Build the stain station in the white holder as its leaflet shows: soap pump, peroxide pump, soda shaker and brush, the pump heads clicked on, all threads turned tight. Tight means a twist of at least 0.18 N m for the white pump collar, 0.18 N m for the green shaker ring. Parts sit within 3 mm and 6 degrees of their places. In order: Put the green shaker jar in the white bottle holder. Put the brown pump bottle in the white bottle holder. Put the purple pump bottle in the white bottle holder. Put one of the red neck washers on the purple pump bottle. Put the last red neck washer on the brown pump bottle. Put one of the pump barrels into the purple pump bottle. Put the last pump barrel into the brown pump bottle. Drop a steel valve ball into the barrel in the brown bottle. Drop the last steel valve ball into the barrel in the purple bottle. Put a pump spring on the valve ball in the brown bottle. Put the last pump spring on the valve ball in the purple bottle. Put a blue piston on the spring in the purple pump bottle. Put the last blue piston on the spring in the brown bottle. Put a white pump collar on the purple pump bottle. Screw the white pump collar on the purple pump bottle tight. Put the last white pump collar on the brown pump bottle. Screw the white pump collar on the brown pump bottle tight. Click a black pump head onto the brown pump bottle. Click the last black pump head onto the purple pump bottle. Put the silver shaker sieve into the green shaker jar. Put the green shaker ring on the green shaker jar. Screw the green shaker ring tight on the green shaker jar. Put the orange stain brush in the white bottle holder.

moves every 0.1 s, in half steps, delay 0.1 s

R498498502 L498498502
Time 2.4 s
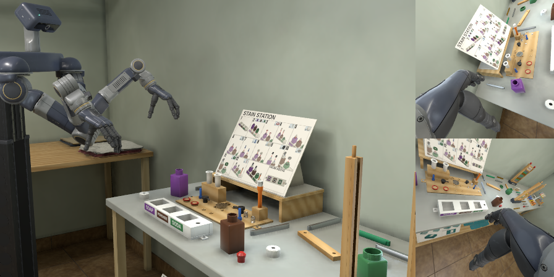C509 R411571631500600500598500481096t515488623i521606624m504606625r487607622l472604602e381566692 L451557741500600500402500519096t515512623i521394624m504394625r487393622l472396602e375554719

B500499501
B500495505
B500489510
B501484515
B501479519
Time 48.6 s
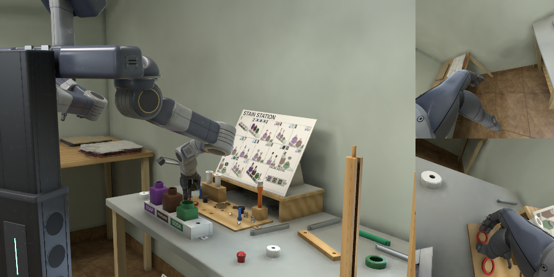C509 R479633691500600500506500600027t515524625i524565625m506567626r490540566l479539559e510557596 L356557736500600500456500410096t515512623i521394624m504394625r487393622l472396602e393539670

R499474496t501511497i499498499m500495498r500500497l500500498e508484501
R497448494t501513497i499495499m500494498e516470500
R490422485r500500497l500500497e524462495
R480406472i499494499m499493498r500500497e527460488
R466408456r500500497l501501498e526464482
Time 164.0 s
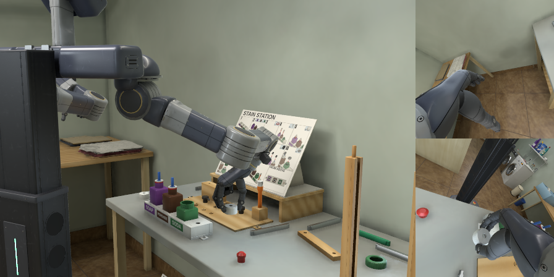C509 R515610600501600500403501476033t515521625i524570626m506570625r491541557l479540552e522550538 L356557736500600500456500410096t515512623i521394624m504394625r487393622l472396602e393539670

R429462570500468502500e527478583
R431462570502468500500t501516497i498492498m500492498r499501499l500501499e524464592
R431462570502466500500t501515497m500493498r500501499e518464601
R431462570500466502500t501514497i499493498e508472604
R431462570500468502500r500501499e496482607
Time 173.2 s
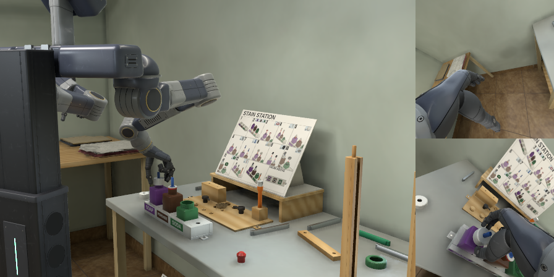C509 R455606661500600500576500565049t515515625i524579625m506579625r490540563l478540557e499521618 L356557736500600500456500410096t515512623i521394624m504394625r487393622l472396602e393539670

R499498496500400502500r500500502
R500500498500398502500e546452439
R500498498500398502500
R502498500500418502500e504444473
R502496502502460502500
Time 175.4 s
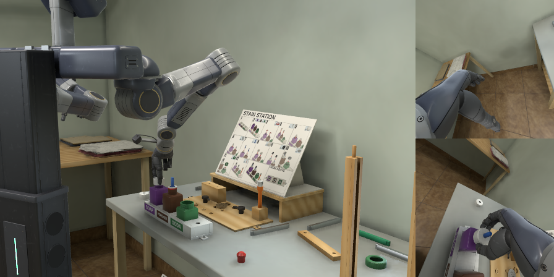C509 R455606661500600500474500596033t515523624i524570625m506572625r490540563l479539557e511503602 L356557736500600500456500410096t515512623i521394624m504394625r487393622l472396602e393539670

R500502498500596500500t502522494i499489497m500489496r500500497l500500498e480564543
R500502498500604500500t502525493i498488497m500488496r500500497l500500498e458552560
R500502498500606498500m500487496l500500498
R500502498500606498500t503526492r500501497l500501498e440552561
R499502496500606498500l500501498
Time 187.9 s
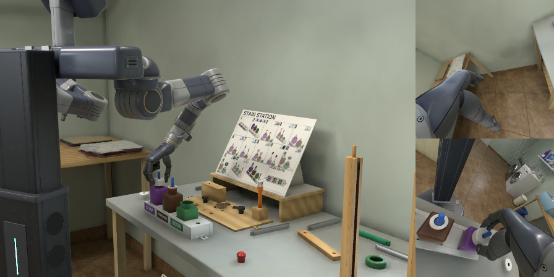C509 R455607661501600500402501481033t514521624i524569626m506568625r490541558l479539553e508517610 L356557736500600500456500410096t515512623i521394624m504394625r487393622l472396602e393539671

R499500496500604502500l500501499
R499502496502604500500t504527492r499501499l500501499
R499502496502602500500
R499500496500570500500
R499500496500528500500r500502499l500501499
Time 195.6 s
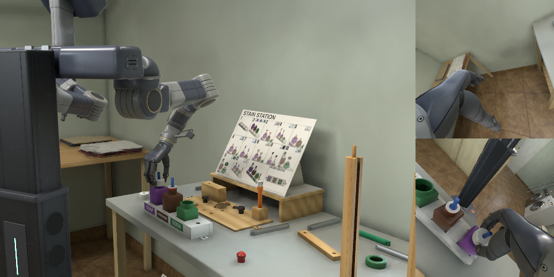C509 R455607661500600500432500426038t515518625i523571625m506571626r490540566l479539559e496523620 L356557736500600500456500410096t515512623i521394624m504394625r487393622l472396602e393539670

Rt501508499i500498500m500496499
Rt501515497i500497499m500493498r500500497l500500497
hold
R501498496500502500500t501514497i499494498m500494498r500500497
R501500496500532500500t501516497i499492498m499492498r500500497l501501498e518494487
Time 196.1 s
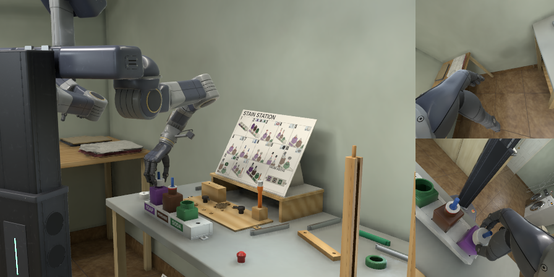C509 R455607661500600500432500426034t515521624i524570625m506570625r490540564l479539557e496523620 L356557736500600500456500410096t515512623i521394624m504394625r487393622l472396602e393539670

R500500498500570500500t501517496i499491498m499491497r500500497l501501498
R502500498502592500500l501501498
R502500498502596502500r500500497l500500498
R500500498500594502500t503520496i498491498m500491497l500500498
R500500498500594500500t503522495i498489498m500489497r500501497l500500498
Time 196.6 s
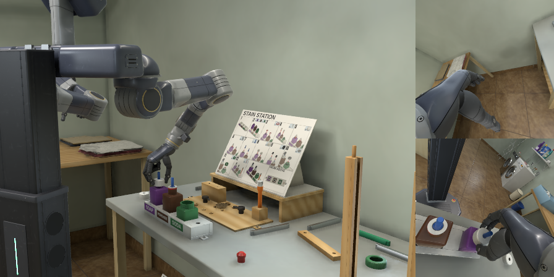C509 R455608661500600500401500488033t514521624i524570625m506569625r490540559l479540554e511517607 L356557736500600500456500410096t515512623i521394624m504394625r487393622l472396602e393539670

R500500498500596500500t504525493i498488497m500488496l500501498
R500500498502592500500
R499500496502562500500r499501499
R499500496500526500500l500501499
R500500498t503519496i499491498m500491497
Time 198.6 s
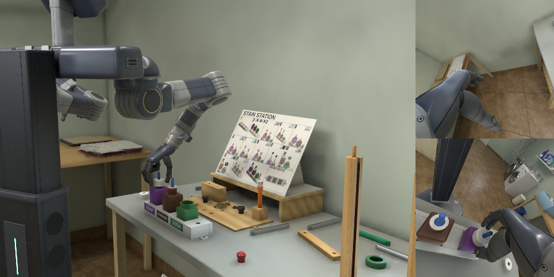C509 R455607661500600501410500456048t515515624i524578625m507578625r490540564l478540557e504521614 L356557736500600500456500410096t515512623i521394624m504394625r487393622l472396602e393539670

R501500496498476500500r500500501
Rl500499501
R501498496
hold
hold
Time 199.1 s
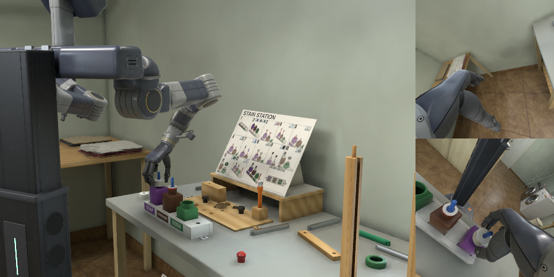C509 R455607661500600500425500433048t515515624i524578625m507578625r490540566l478539560e498523619 L356557736500600500456500410096t515512623i521394624m504394625r487393622l472396602e393539670

Rt500505500i500495500m500495500
hold
Rt500505500m500495500
Rt500504500i500496500m500495500
Rt500504500i500496500m500495500
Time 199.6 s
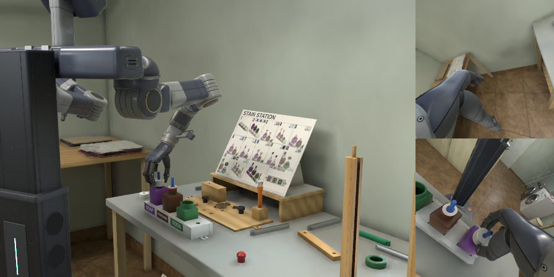C509 R455607661500600500425500434039t515520624i524573625m507573625r490540566l478539560e498522619 L356557736500600500456500410096t515512623i521394624m504394625r487393622l472396602e393539670

Rt500499500i500496500m500495500
Rt500503500i500499500m500499500
Rt501514497i499496499m499495498r500501498l501501498
Rt502525494i499492498m499492497r500500497
Rt502527492i499489497m499489496l501501497
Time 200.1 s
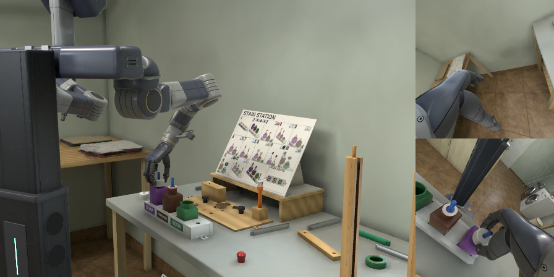C509 R455607661500600500425500434034t515521624i524571625m506570625r490540565l479539559e498522619 L356557736500600500456500410096t515512623i521394624m504394625r487393622l472396602e393539670

R500500498500516500500t502526493i499487497m500487496r500500497
R500502498502558500500i498486497r500500497l500500498
R500502498502586500500r500500497l500500498
R499500496500580500500i498487497r500500497l500500498
R499500496500568500500
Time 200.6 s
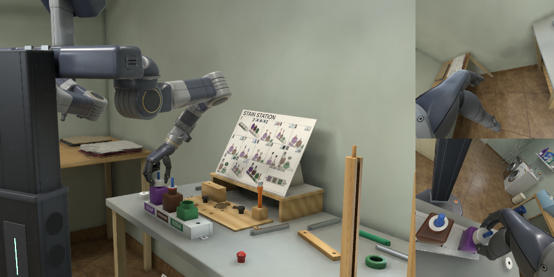C509 R455608661500600500403500478033t514522624i524570625m506570625r490540560l479540555e508520610 L356557736500600500456500410096t515512623i521394624m504394625r487393622l472396602e393539670

R500500498500562500500r500501497l500501498
R500500498500560500500
R500500498502562500500t505526493l500501498e515470476
R500500498502562500500
R500500500502562500500t510527492i498489497m499487495r499501499l500501498
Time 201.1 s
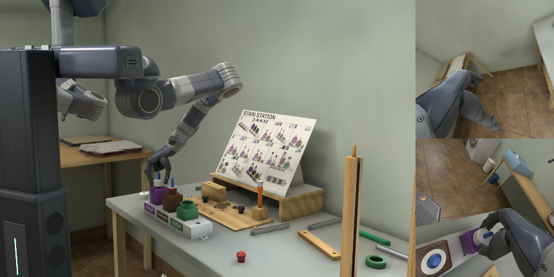C509 R455608661501600500404501530032t509522624i524569625m507570625r490541557l478541552e514514603 L356557736500600500456500410096t515512623i521394624m504394625r487393622l472396602e393539670

R500500500500552500500
R500500500500530500500t515527493
Rt516527493m498485495r500502499
Rt517527493i498491498
R502500502502502500500t518528492
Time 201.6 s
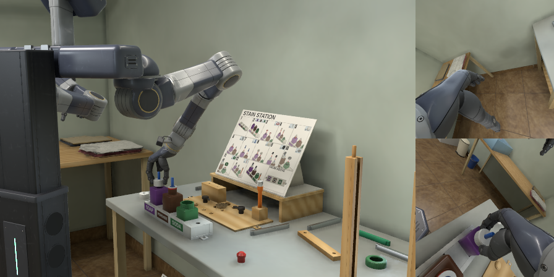C509 R455608660500600499417500556032t508522624i524567625m507571625r490543556l478542551e513506602 L356557736500600500456500410096t515512623i521394624m504394625r487393622l472396602e393539670

hold
hold
R503498504
R503498504500506500500
R500498502500532500500t516528491
R500498502500554498500
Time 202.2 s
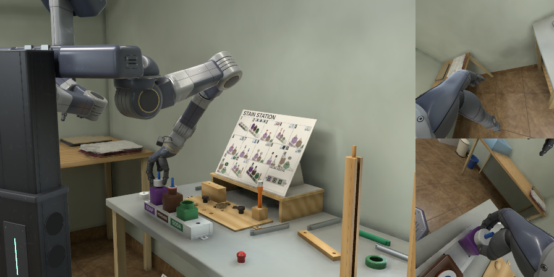C509 R455608660499600500419500559032t511522624i524567625m506571625r490543556l478542551e512503602 L356557736500600500456500410096t515512623i521394624m504394625r487393622l472396602e393539670

R503498504502542498500
hold
hold
Rt507524492i497492497m500483493
Rt504523493
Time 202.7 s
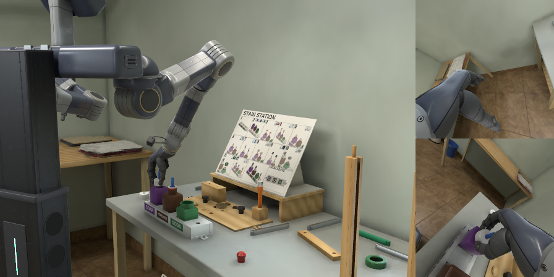C509 R455608661500600500434500575029t520525624i524566625m505572626r490543556l478542551e507498605 L356557736500600500456500410096t515512623i521394624m504394625r487393622l472396602e393539670

hold
hold
Re506508497
Rt503524493i498493498m500484494
Re509512495
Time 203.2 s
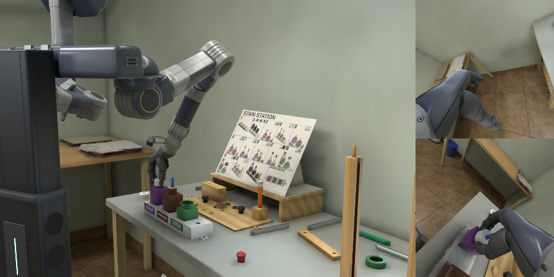C509 R455608661500600500434500575029t519524624i523566624m506571625r490543556l478542551e508498604 L356557736500600500456500410096t515512623i521394624m504394625r487393622l472396602e393539670

Re513516492
Re515518492
Rt502524492e515522492
Re518524487
Re522530485
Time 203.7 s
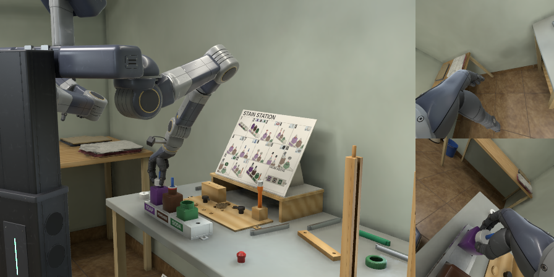C509 R455608661500600500434500575029t518524624i523566624m506571625r490543556l478542551e511502602 L356557736500600500456500410096t515512623i521394624m504394625r487393622l472396602e393539670

Rt502523494i499494499e524536483
Rt501511498i500497500m500492498e522536483
R502500500500498500500t501500500i500501500m500500501
R502500500t500499500i500502500m500502500
R502500500502502500500t500498500i499503500m500503500
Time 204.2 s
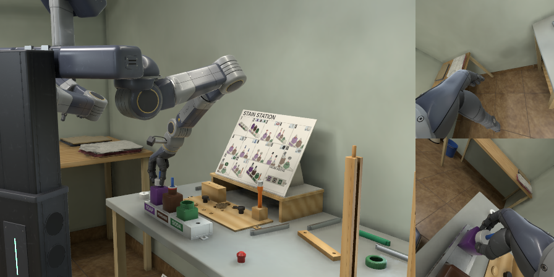C509 R455607661500600500434500575032t518522624i524566625m506572626r490543556l478542551e517510598 L356557736500600500456500410096t515512623i521394624m504394625r487393622l472396602e393539670

R500488498t500497500i499504500m500504499
R500470498t499491500i500510500m500508500r500498502l500499502
R500446498t498492500i500512500m500506500r500499504l500499503
R499428496t498494500i500509501r500498507l501498506
R497428496t498498500m501501500l501499503
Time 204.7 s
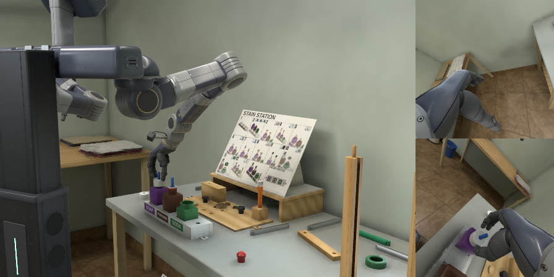C509 R455601661500600501435500576048t517515624i523576625m506580626r490542558l478541552e517505596 L356557736500600500456500410096t515512623i521394624m504394625r487393622l472396602e393539670

R498442498r500500504l500500502e505484479
R498464498t499500500r500500502l500500502e508500485
R500484498r500500502e505508493
Ri501500500e502508500
Rr500500502l500500502
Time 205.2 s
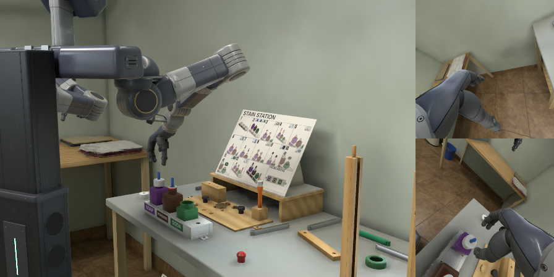C509 R455588661500600500435500576053t515513624i523581626m507581626r490541564l478540557e518500590 L356557736500600500456500410096t515512623i521394624m504394625r487393622l472396602e393539670

Rr500499501
R498500498r500499501
R490496501500500502500l501499501
R479490507505498507500e501510506
R468484514510494513500e503516508
R456476520513492518500e503522510
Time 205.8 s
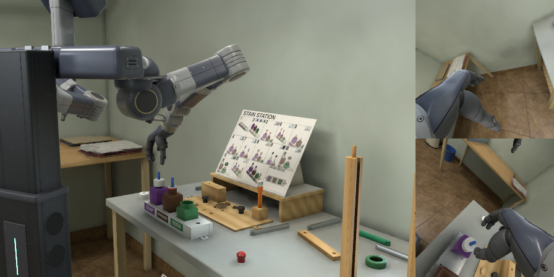C509 R453588662498600502434497575053t515513624i524581626m507581626r490540566l479539560e518501591 L356557736500600500456500410096t515512623i521394624m504394625r487393622l472396602e393539670

R447466527517494522500e502522512
R442458536522496525500e500526514
R441450542524498529500e500532516
R444442548528500530500e500536516
R451436555530506528500e498538518
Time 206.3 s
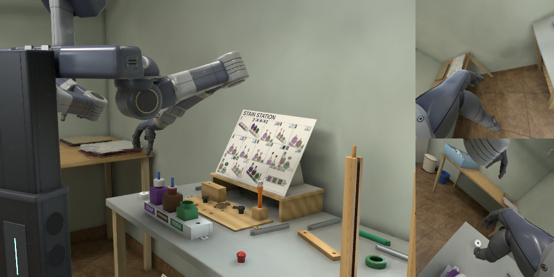C509 R436576673473594520435467568053t515513624i524581626m507581626r490540566l479539560e518508595 L356557736500600500456500410096t515512623i521394624m504394625r487393622l472396602e393539670

R462434562532514528500e498542518
R472434564530520526500
R489442566525526523500e496546519
R503454566521530519500e493552521
R518472562514536512500e491550519
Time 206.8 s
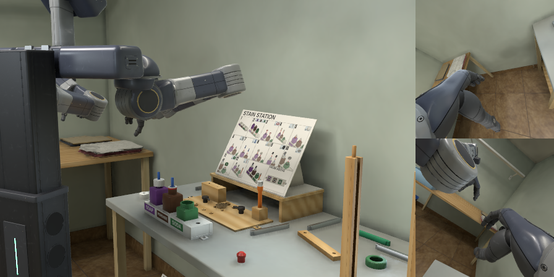C509 R428559692459577549458436565053t515513624i524581626m507581626r490540566l479539560e516518600 L356557736500600500456500410096t515512623i521394624m504394625r487393622l472396602e393539670

R528488555505538507500e491550519
R534510544494538503500e488550518
R535530532486534498500e488546516
R531548518477530493500e486542516
R525560503470524490500e482542517
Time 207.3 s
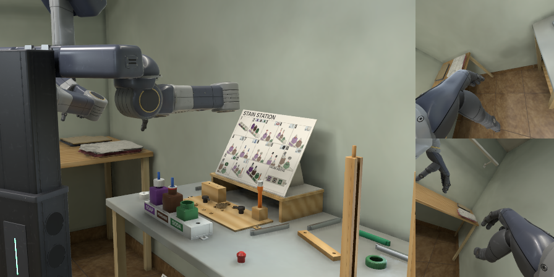C509 R436560705472576558482436575053t515513624i524581626m507581626r490540566l479539560e514528604 L356557736500600500456500410096t515512623i521394624m504394625r487393622l472396602e393539670

R521568489464518487500e485536512
R522570481461512483500e484526514
R517566474461504481500e484520514
R512558466461498483500e485518512
R503550461464494487500e487516510
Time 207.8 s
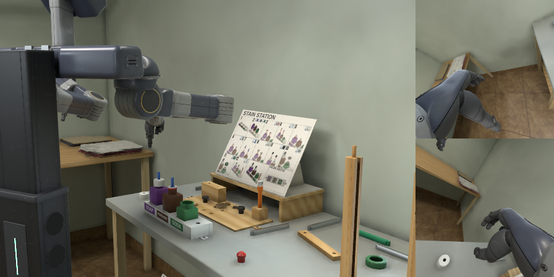C509 R443578702491594533488466593053t515513624i524581626m507581626r490540566l479539560e509536608 L356557736500600500456500410096t515512623i521394624m504394625r487393622l472396602e393539670

R499542462468492490500e487512510
R495534464473490492500e489512508
R494524469477490495500e491510507
R495516474483492496500e495506505
R498508484492494497500
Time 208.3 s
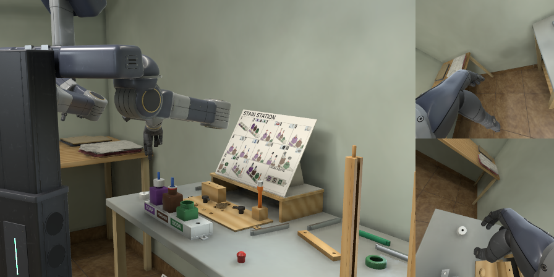C509 R442590691499600503478497598053t515513624i524581626m507581626r490540566l479539560e506540610 L356557736500600500456500410096t515512623i521394624m504394625r487393622l472396602e393539670

R499502492
hold
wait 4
R501498496
hold
hold
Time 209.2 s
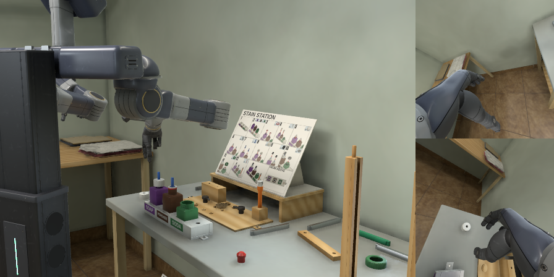C509 R442591689500600500476500597053t515513624i524581626m507581626r490540566l479539560e507540610 L356557736500600500456500410096t515512623i521394624m504394625r487393622l472396602e393539670

R497516506498498500500t500498500i500501500m500502500
R492538517
R486560528500496500500
R483572539502494500500
R481580541500494500500e455532524
